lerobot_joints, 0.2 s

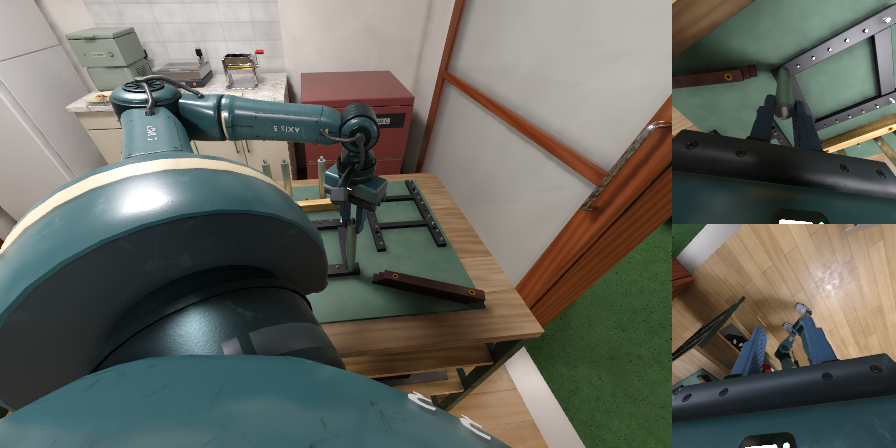R joints 143 73 -128 106 -73 99 -104, 388 -391 322, 0 1 -100, -73 -68 0, 46. L joints 38 92 -42 124 -91 85 -125, 327 397 176, 0 0 -100, -39 92 0, 22. Torso joints 466. Base. Head 57 43. Camera 74 70 559, 40 62 -68, 84 -54 0
{"right_j1.pos": 143.3, "right_j2.pos": 73.3, "right_j3.pos": -128.4, "right_j4.pos": 106.4, "right_j5.pos": -72.7, "right_j6.pos": 99.0, "right_j7.pos": -103.6, "right_grip.pos": 41, "left_j1.pos": 37.8, "left_j2.pos": 92.1, "left_j3.pos": -42.3, "left_j4.pos": 123.5, "left_j5.pos": -91.3, "left_j6.pos": 85.4, "left_j7.pos": -125.0, "left_grip.pos": 20, "t1.pos": 466.1, "forward.pos": 0.0, "left.pos": 0.0, "turn_left.pos": 0.0, "pan.pos": 57.2, "tilt.pos": 42.9}

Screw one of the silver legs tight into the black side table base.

{"right_j1.pos": 143.3, "right_j2.pos": 73.3, "right_j3.pos": -128.4, "right_j4.pos": 106.4, "right_j5.pos": -72.7, "right_j6.pos": 99.0, "right_j7.pos": -103.6, "right_grip.pos": 41, "left_j1.pos": 37.7, "left_j2.pos": 92.1, "left_j3.pos": -42.2, "left_j4.pos": 123.5, "left_j5.pos": -91.3, "left_j6.pos": 85.4, "left_j7.pos": -126.4, "left_grip.pos": 0, "t1.pos": 466.1, "forward.pos": -0.1, "left.pos": -0.1, "turn_left.pos": 0.0, "pan.pos": 57.1, "tilt.pos": 42.9}
